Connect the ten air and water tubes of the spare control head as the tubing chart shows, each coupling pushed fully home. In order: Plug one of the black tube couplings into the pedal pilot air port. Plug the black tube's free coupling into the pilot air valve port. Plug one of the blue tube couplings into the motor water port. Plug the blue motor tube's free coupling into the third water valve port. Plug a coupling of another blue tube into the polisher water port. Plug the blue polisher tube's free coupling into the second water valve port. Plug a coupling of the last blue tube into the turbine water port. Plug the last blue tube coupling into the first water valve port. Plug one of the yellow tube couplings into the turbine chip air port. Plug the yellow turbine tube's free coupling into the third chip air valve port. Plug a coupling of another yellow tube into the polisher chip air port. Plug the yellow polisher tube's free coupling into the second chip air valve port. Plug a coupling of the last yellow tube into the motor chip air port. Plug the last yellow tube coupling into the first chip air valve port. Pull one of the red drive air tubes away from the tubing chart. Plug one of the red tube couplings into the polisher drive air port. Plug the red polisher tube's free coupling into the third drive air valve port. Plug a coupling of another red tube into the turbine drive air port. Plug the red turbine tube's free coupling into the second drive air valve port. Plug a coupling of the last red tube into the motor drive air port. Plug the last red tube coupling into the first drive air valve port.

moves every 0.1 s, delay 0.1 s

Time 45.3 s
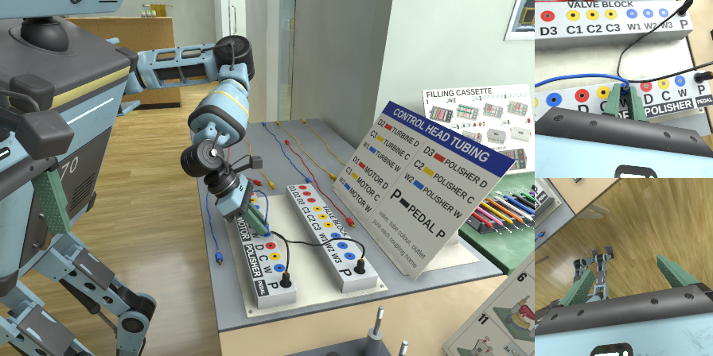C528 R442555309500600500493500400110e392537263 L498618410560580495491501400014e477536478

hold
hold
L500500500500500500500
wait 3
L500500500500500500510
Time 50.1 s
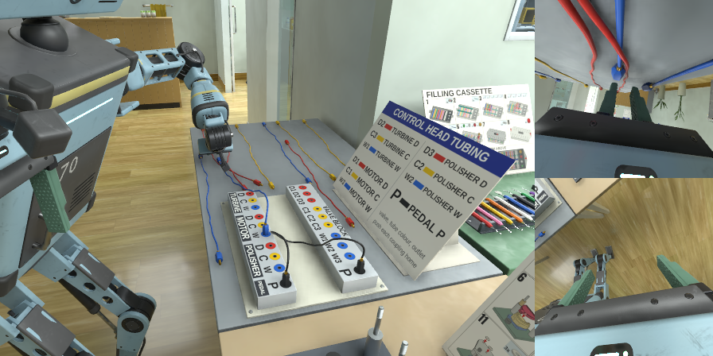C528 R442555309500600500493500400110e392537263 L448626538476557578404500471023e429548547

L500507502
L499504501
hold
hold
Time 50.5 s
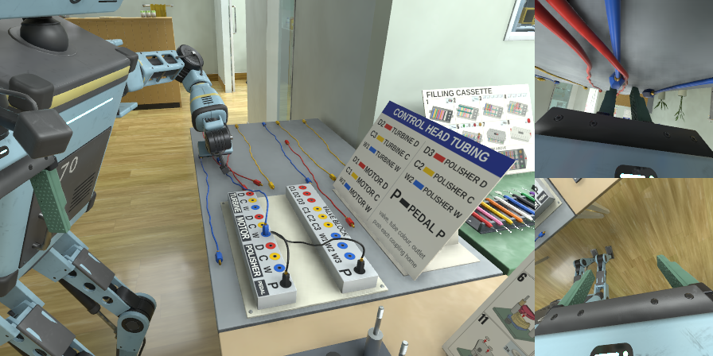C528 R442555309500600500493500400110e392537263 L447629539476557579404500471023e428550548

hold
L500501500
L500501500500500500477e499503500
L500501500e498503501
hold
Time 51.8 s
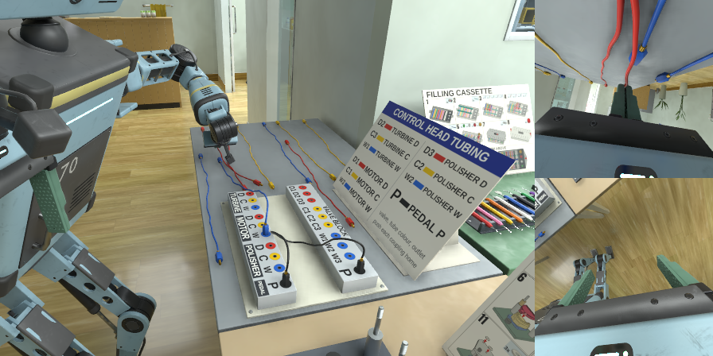C528 R442555309500600500493500400110e392537263 L453620542477558578404500471001e423550550

L514518509
L504518503
L499511500
hold
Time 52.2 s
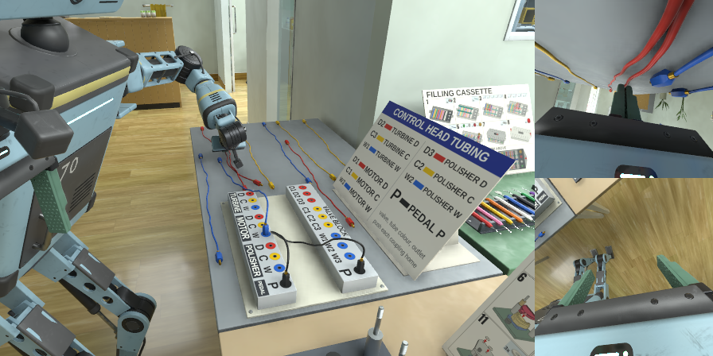C528 R442555309500600500493500400110e392537263 L458627545476557579404500471001e427551548

L500501500
hold
L500500500500500500522
hold
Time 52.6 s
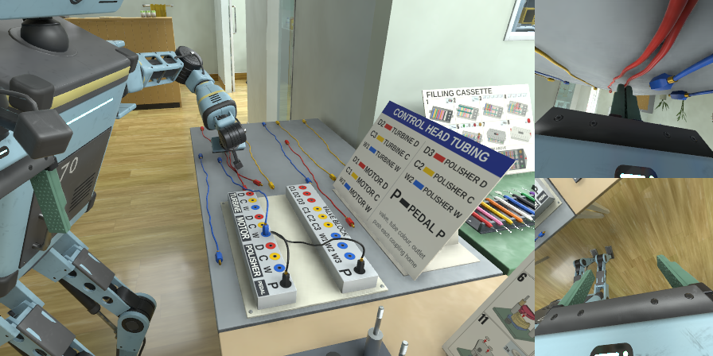C528 R442555309500600500493500400110e392537263 L458627545477557579404500471003e427551548

hold
hold
L500499499
L502493493
L504487485
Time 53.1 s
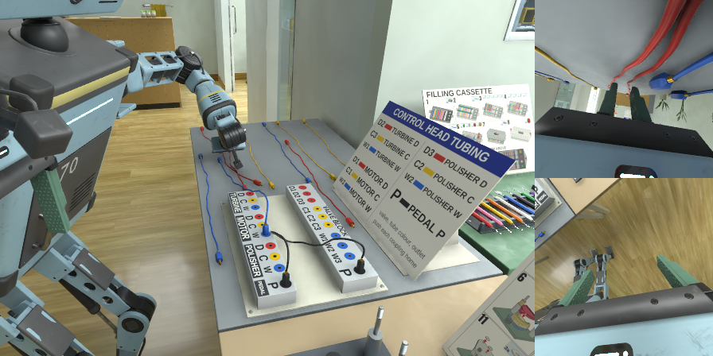C528 R442555309500600500493500400110e392537263 L458627545477557579404500471023e427551548

L504484473
L501485464e523495489
L499489459e531492484
L497493459e534492480
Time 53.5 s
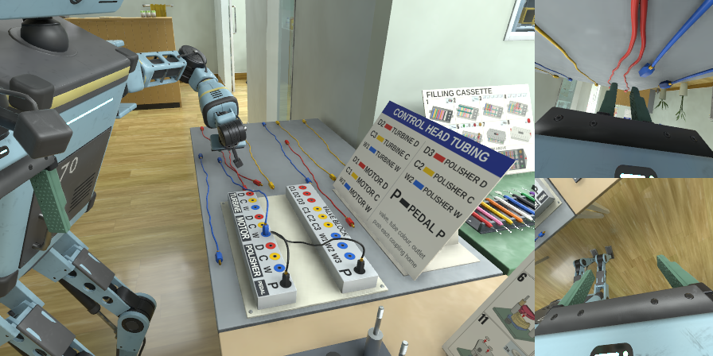C528 R442555309500600500493500400110e392537263 L459621535477558578404500471023e433550545

L496497465e530493481
L497498474e522496485
L498499486
hold
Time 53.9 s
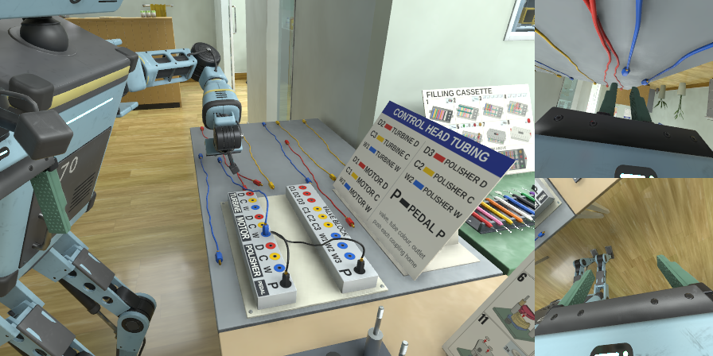C528 R442555309500600500493500400110e392537263 L457619520477557579404500471023e445547537

hold
hold
L499506508
L497511516500501500500
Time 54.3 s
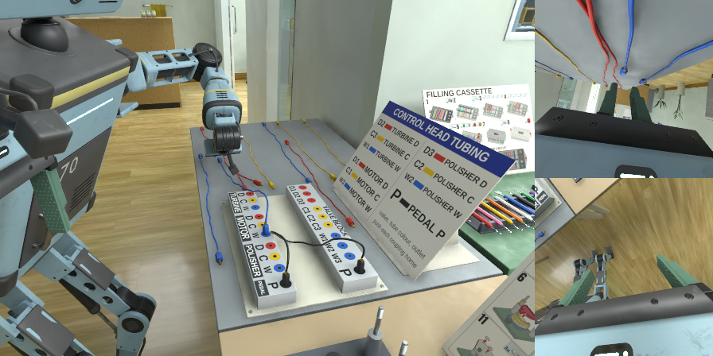C528 R442555309500600500493500400110e392537263 L457619519477557579404500471023e446547537

L495517519
L495519518500501500500
L497516512
L499510505500501500500
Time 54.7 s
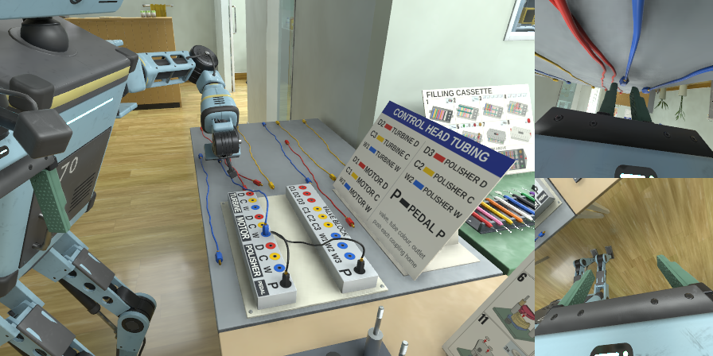C528 R442555309500600500493500400110e392537263 L455626527477557579404500472023e442549540

L500507501
L500506501
hold
L500503501499500500500
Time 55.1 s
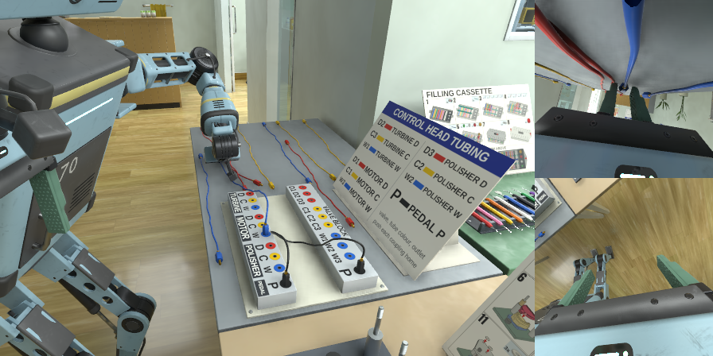C528 R442555309500600500493500400110e392537263 L455628527478557579404501473023e442551540

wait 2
L500503501499500500477
hold
L499503501499500501500
L498503500
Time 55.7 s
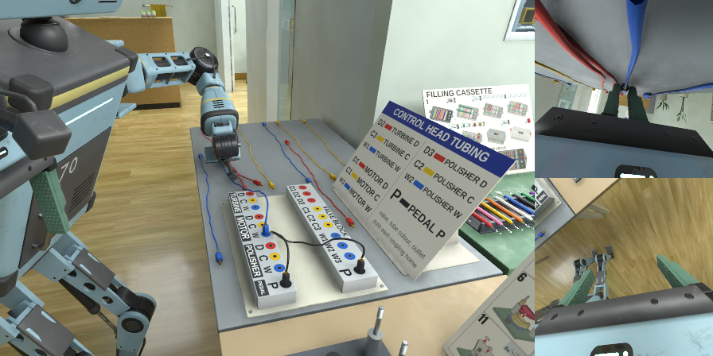C528 R442555309500600500493500400110e392537263 L456628527479557579404501473015e442551540

L499497500
L501485499498500501500e495489504
L507470497496500500500
L515458493493500498500
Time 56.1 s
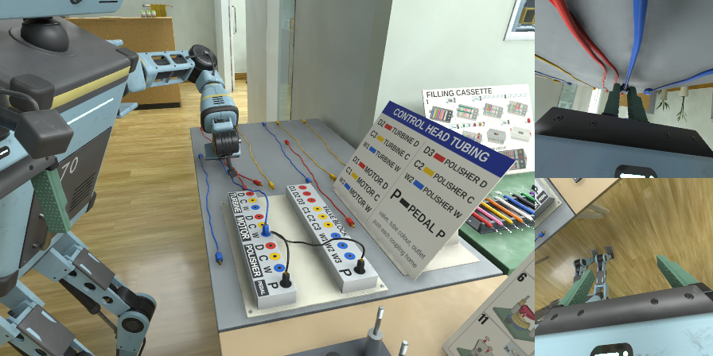C528 R442555309500600500493500400110e392537263 L456624527478558578404500473014e441549540

L528457488490499497500
L543462481488500496500
L555472476486500496500
L562483473485500496500e525484482
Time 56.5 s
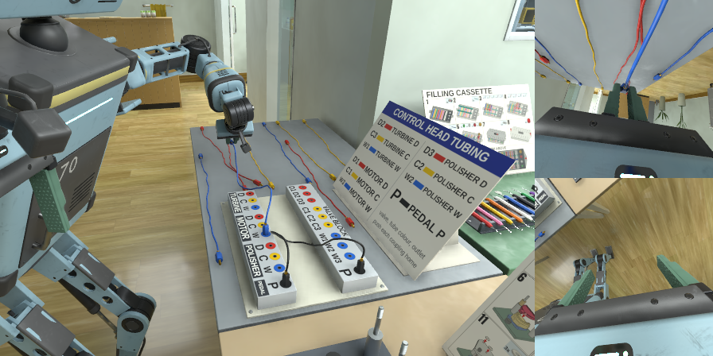C528 R442555309500600500493500400110e392537263 L470607521481571568404500473014e438541542

L564490472483500495500e527486479
L564493471482501494500e526490479
L562494468482501494500
L559494463482500494500
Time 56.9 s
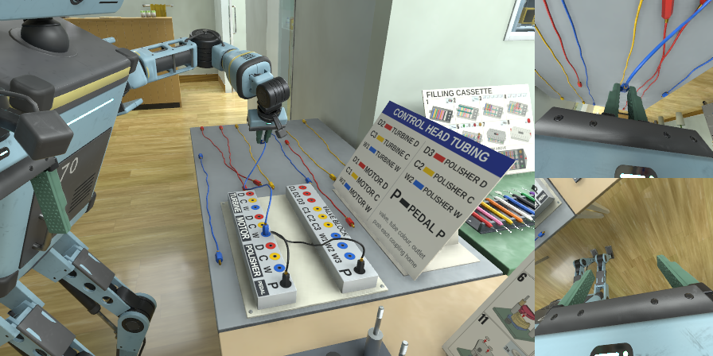C528 R442555309500600500493500400110e392537263 L497603508486587548404499473014e449536534

L553496456481500494500
L545498447480501494500
L534500440481501494500e520502475
L525501435481500494500e517502477
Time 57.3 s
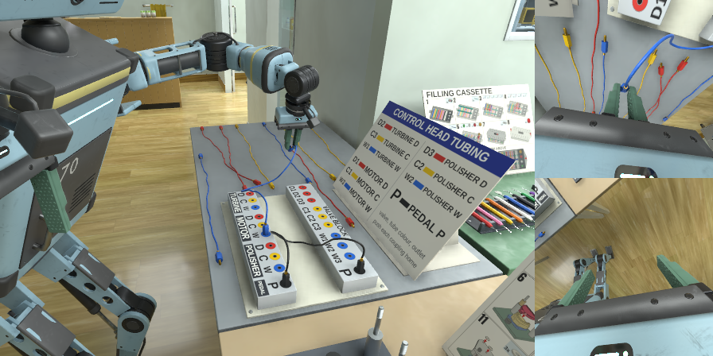C528 R442555309500600500493500400110e392537263 L518600488493597522403499474014e459536523

L520501432480500494500e514505480
L516503431480500495500
L515501431481500494500
L514502432481500495500
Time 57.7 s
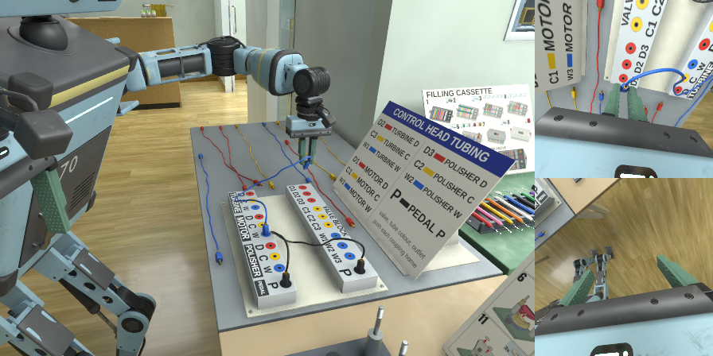C528 R442555309500600500493500400110e392536263 L526600459501600494403500474014e466538513

L515502431481500495500e513512476
L515502431482500495500e513511473
L515501430483500495500e512513470
L516500431483500495500e512515466
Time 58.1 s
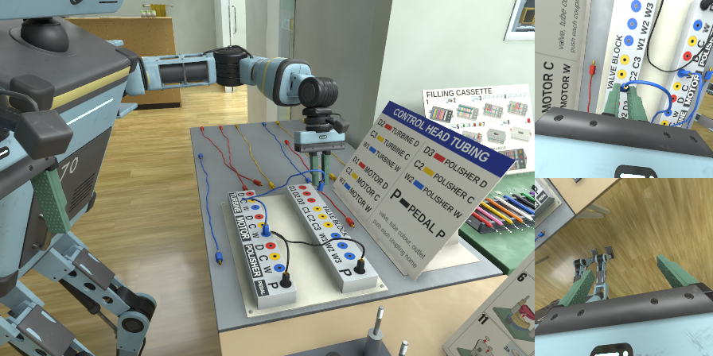C528 R442555309500600500493500400110e392537263 L532600429508594468403500475014e472544502

L518499432484500495500e512516460
L520496433485500496500e510515455
L519504442488499497500e507516455
L514522459492499498500e503521464
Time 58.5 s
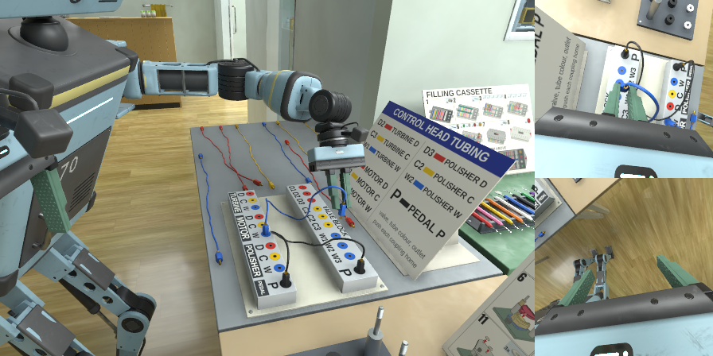C528 R442555309500600500493500400110e392537263 L540598401513584447403499476014e476549485

L509533476496500498500e500522474
L505533489
L502524496
L500512500
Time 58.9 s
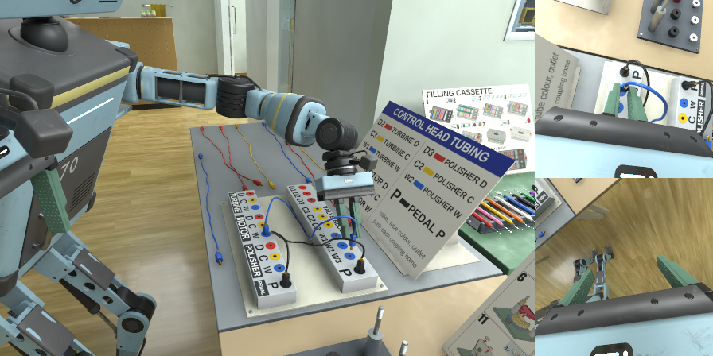C528 R442555309500600500493500400110e392537263 L544610392514581443403500475014e477558472

hold
hold
hold
L499502501
L499504501
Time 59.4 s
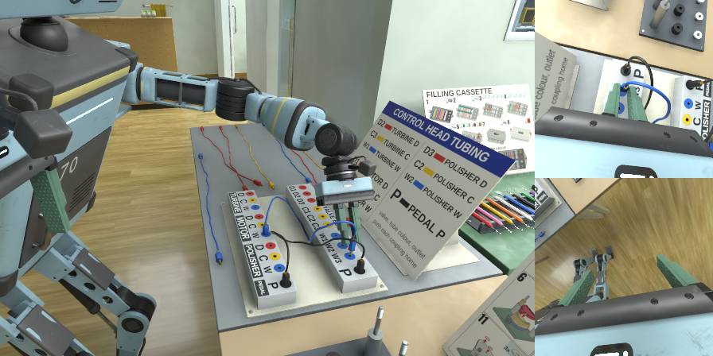C528 R442555309500600500493500400110e392537263 L544612392514581443403500475014e477559472

L499507501
L500508500
L500509500
L499511500501500501500
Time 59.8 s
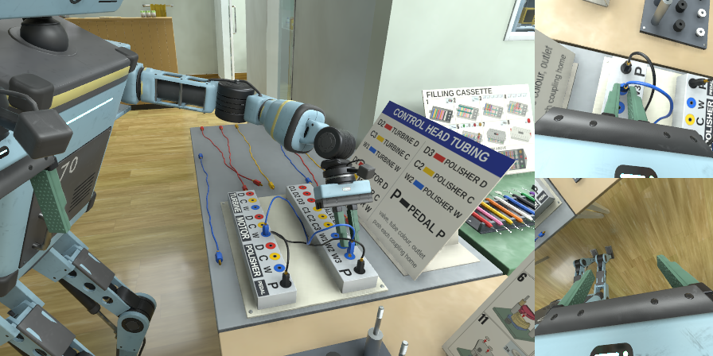C528 R442555309500600500493500400110e392537263 L544614392515581443403500475014e476561472

L499510500
hold
hold
L498514501502500501500
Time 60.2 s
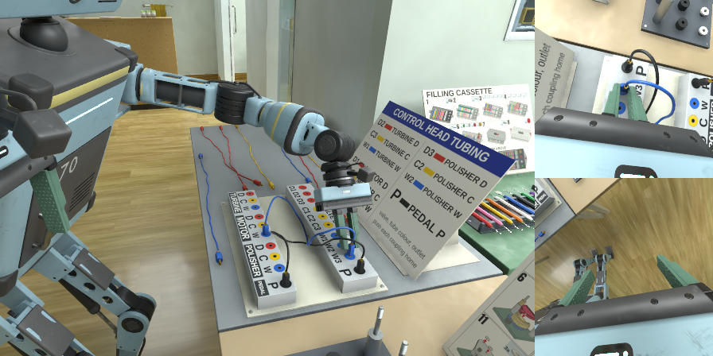C528 R442555309500600500493500400110e392537263 L544615392515581443403500475014e476561471

L497521502503500502500
L497522502
L497515501
L498507500501501501500
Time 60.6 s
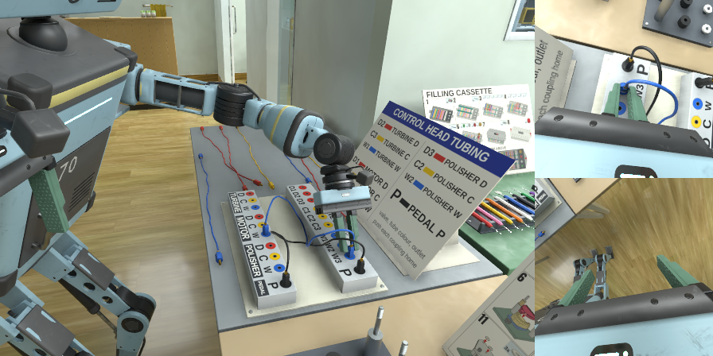C528 R442555309500600500493500400110e392537263 L544617392515581444403500475015e476563471

L500500499500501500500
L500498499
L500498499500500500500
hold
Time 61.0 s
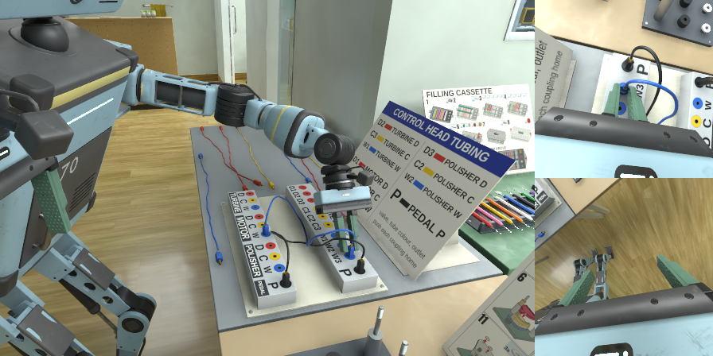C528 R442555309500600500493500400110e392537263 L544617392514581444403500475014e476563471

hold
L500498499499500500510
L500498499499500500509
hold
hold
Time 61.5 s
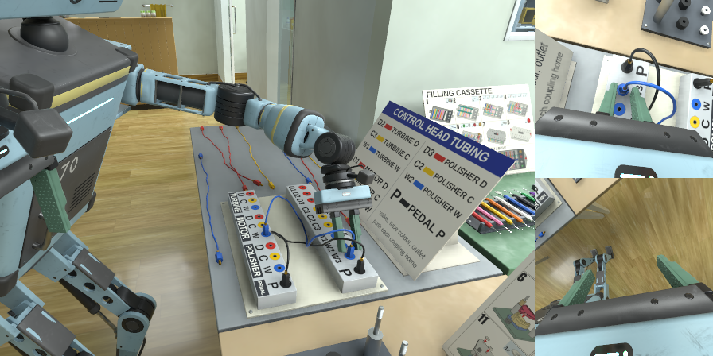C528 R442555309500600500493500400110e392537263 L544617392514581443403500475023e476562471

L499495504
L497486511e501489517
L496479521502495500500
L494479530506487502500
